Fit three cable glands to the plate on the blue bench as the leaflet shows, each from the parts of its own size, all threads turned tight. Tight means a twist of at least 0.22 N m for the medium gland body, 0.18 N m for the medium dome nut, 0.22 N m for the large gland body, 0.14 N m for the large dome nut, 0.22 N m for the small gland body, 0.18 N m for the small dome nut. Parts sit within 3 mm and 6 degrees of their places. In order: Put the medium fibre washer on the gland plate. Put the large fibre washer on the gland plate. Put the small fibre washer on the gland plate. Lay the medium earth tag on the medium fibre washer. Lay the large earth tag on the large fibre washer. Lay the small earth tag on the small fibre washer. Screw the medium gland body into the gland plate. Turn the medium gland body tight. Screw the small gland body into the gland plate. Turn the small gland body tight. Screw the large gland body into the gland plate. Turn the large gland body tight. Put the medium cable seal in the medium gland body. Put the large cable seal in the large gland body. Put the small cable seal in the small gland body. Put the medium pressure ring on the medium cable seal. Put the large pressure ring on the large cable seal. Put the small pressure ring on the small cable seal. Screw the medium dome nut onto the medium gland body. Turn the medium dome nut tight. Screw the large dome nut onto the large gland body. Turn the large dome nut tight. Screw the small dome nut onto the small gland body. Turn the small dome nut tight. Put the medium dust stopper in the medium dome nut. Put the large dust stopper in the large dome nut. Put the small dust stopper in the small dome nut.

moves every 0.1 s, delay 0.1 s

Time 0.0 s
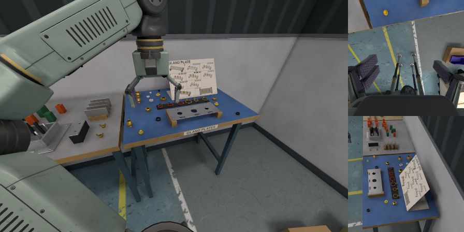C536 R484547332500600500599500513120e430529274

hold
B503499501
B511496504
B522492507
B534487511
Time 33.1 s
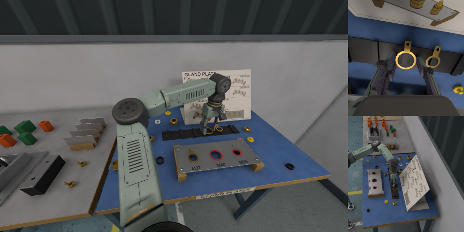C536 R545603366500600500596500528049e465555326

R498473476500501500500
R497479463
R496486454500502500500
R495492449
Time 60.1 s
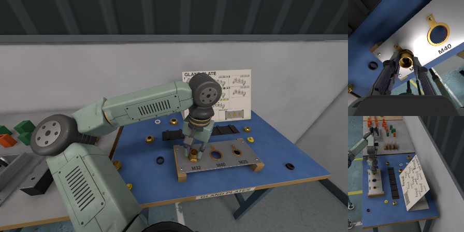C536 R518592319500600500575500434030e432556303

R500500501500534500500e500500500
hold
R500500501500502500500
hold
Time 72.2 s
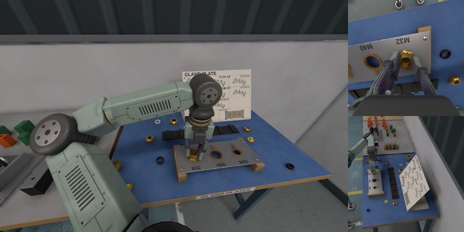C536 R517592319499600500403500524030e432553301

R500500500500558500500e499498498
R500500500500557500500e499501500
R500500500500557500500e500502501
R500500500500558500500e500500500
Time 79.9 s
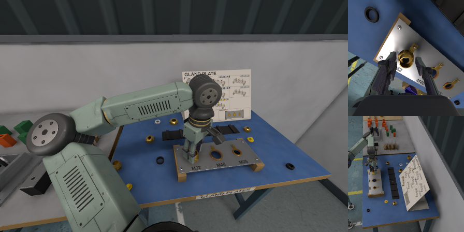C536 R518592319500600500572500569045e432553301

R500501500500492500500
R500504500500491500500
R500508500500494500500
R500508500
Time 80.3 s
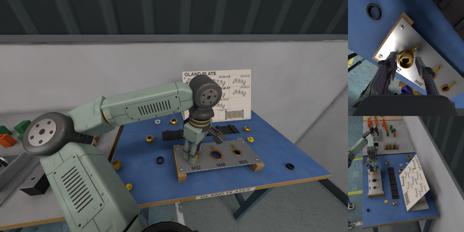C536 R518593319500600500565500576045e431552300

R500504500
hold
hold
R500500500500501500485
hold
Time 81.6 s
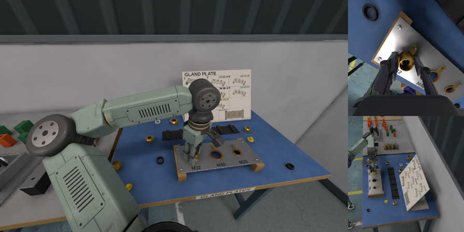C536 R517595319500600500579500561038e431555302

R500500500500514500500
hold
hold
R500500500500502500510
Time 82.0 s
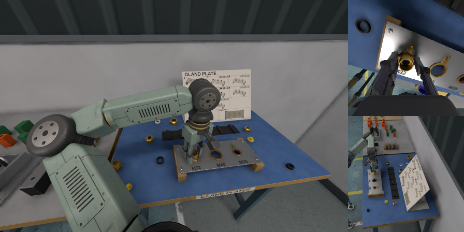C536 R517595319500600500588500548038e431554301

R500500500500502500508
hold
hold
R500497500
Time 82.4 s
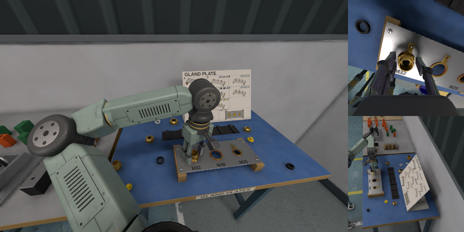C536 R517595319500600500589500546046e431554301

R500484500
R498469500
R488463499500499500500
R475466499500498500500e488490479
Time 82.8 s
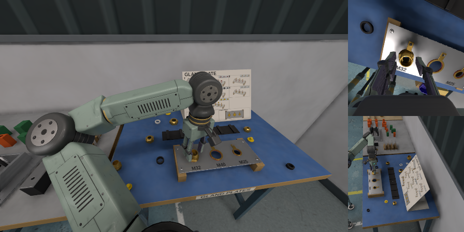C536 R517586319500600500589500546046e432550299

R462481498500497500500e476492462
R453495497500497500500e470500454
R449505496500497500500e470503447
R450509497500498501500e473502444
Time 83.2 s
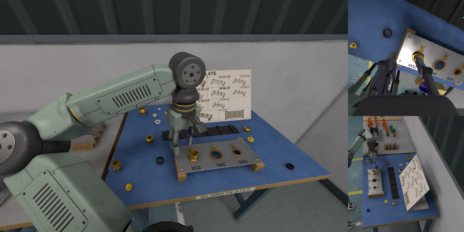C536 R500580318501600500587499550046e421550282

R449510497500497501500e478503444
R450509497500497501500e483505448
R450510497500497500500e488504448
R450510497500497501500e493498447
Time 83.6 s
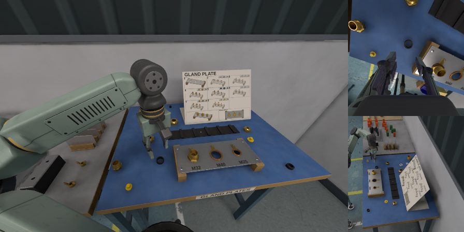C536 R479584317500600501585499553046e413552259

R449509496500497501500e495501452
R448509496500497501500e499499455
R450511497e499505462
R453513497500498501500e502503467
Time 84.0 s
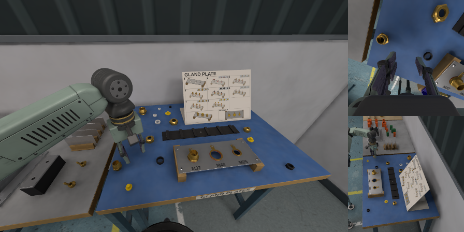C536 R458588315501600500583499556046e412553240

R460515498500498501500e503500472
R471515498500498501500e502501481
R485510499e500503491
Re500501498
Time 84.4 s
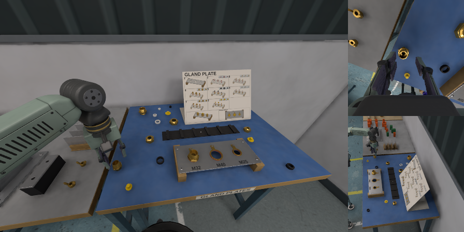C536 R443594314500600500581500558046e412554231

hold
hold
hold
R500508500500500500492
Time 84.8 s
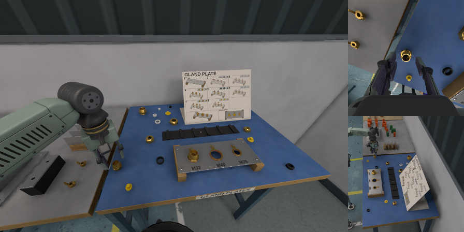C536 R443594314500600500581500558046e412554231

R500515500
R500517500
R500514500
R501508500
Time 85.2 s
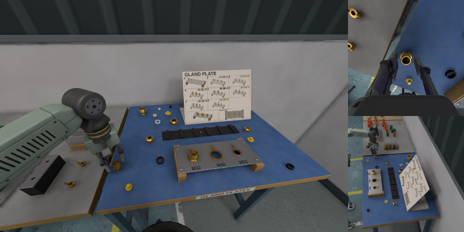C536 R443600314500600500581500558038e411557231

hold
hold
hold
R500500500500500500478
hold
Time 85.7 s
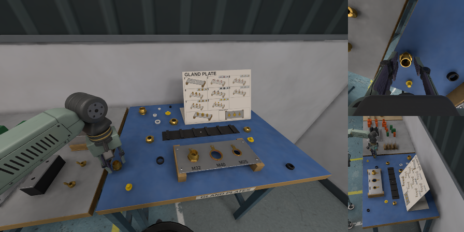C536 R443601314500600500581500558038e411557231

hold
hold
hold
hold
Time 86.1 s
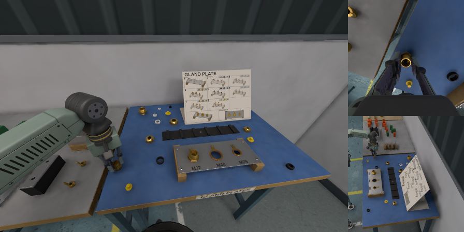C536 R443601314500600500581500558023e411557231

hold
hold
R500495500500500500490
R500487500
R504476501500493500500
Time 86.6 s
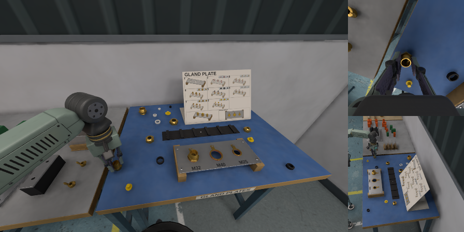C536 R443600314500600500581500558023e411556231

R513467501500480499500e511469503
R527467503500468500500e510470510
R541474504500460500500e504483523
R550483505500456500500e501490532
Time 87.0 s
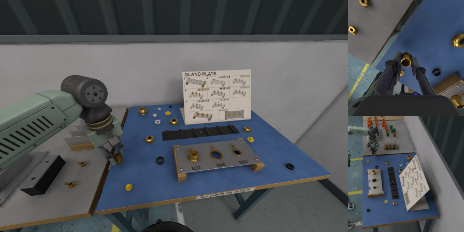C536 R451587315500600501558500582023e414546236

R554490505500454499500e501494538
R555493504500455499500e501498543
R556494505500454499500e506492545
R556494505500454499500e511488546
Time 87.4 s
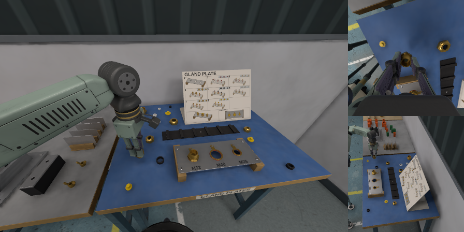C536 R473583317499600500496500600023e416542253

R556494505500454499500e514490549
R557494506500453499500e517492553
R556494506500453499500e522493555
R556494505501454499500e526494554
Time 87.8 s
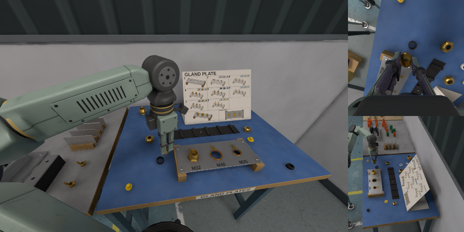C536 R499580319499600500430500571023e423538274

R557493505501453499500e531495554
R557493505500453499500e536496553
R556494506500454499500e540497550
R556494506500454500500e544499548
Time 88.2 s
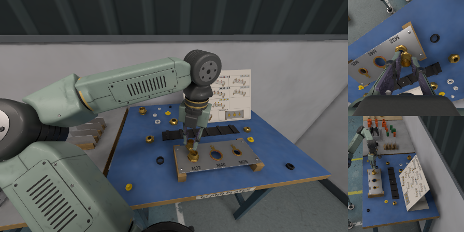C536 R520578321500600500402500521023e438536296

R554494505500454500500e546501544
R555494505501454499500e549505542
R555496505501454499500e551508539
R553503505500454499500e550509533
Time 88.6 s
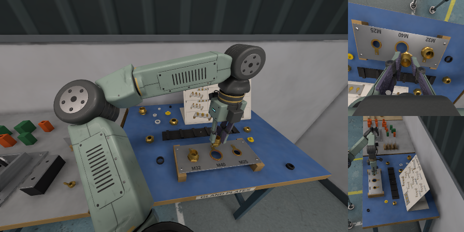C536 R543575323499600500410499457023e459537314

R551513505500454499500e547507525
R540523504500460500500e535508518
R525530502501471499500e519509511
R510526501501483499500
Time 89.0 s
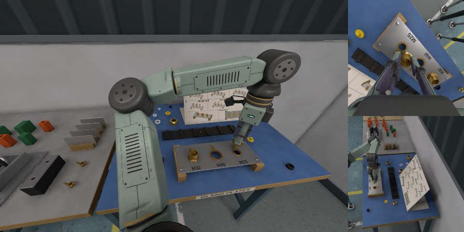C536 R562582325499600499450499413023e474540322

R502513501500493499500
hold
hold
hold
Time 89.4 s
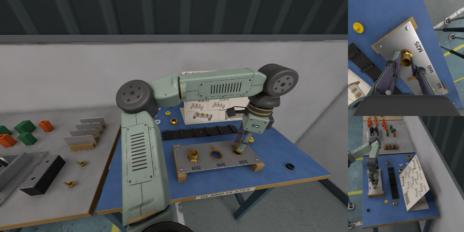C536 R563587325500600500459500409023e474541323

R500503500
R500506500
R500509500
R499510500
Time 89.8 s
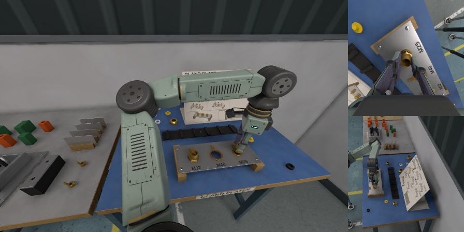C536 R563589325500600500459500409023e474542323

R499507499
hold
hold
R500501500500513500500
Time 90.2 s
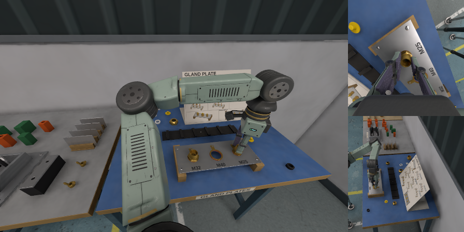C536 R563591325500600500458500409023e474542323

R500501500500529500500
R500501500500543500500
R500501500500550500500e504523511
R500501500500553500500
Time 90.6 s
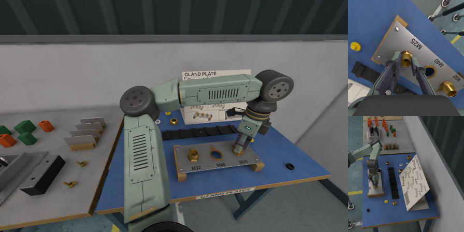C536 R563591325500600500418500443023e475548326

R500501500500554500500
R500501500500556500500e501509504
R500501500500556500500e500504502
R500501499500555500500e498500500
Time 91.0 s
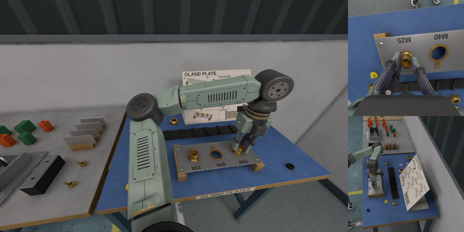C536 R563591325500600500401500517023e476553329

R500501499500554500500e499503501
R500501499500554500500e498499499
R500501499500554500500e499501500
R500501499500554500500e499498499
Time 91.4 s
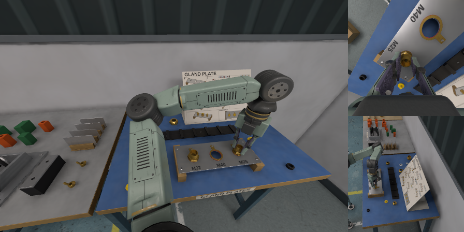C536 R563591325500600500441500581023e476553329

R500501499500555500500e500502501
R499501499500555500500e499500500
R499500499500555500500e500503501
R499500499500555500500e500499499
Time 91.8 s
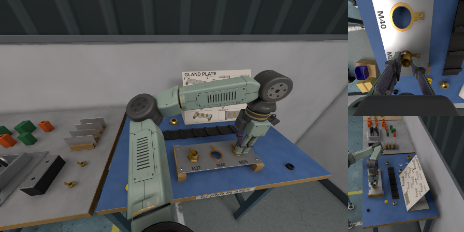C536 R563591325501600500516500599023e476554329

R499500499500553500500e501500500
R499500499500553500500e500498499
R499500500500555500500e501502501
R499500500500555500500e500500500
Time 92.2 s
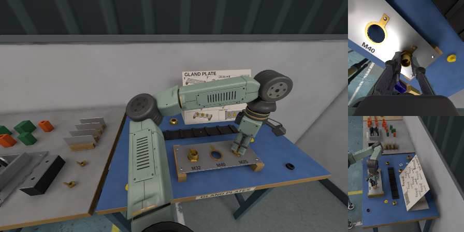C536 R563591325500600500580500560023e476554329

R499500500501554500500e500500500
R499500500501555500500e500497499
R499500500500554500500e500500500
R499500500500555500500e500498499
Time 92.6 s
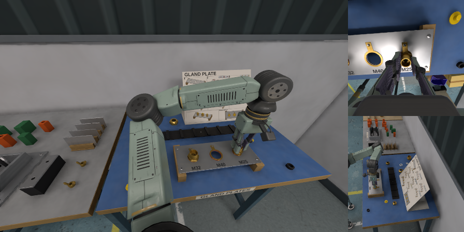C536 R563591325500600500597500476023e476554329

R499500500500554500500e501501500
R499500500500554500500e500500500
R500500500500555500500
R500500500501554500500e503509504
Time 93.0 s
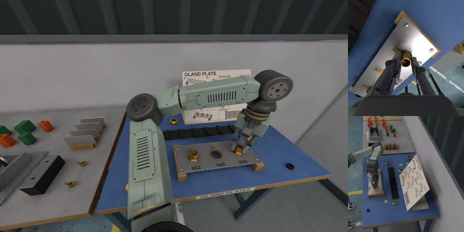C536 R563591325500600500561500421023e476555329

R500500500500551500500e500500500
R500500500500532500500
R500500500501513500500
hold
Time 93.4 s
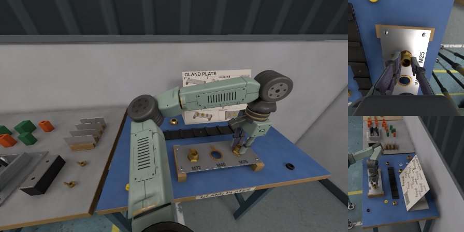C536 R563591325500600500517500401023e477555329

hold
R500500500500494500510
R500500500500488500507
R500500501500478500500
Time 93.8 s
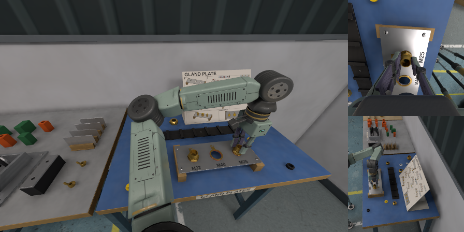C536 R563591325500600500524500403030e476554329

R500500500500468500500
R500500500500457500500
R499500500500448500500e494475488
R500500500500444500500e496482491
